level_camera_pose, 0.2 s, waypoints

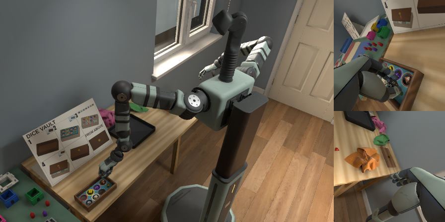R 361 982 1643, -2 100 -1, -100 -2 8, 81, tips 13 -10 103, 18 89 104, 3 90 105, -11 90 102. L -219 1111 876, 0 100 0, 88 0 47, 13, tips 12 -24 104, 20 -47 105, 5 -52 106, -8 -36 48. Base. Camera 1194, 5 62 79, 100 -8 0
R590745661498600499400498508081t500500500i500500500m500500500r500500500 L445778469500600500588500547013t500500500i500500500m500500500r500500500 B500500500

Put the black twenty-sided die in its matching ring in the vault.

L442780459500600500584500554000t500492498i500501499m500507497
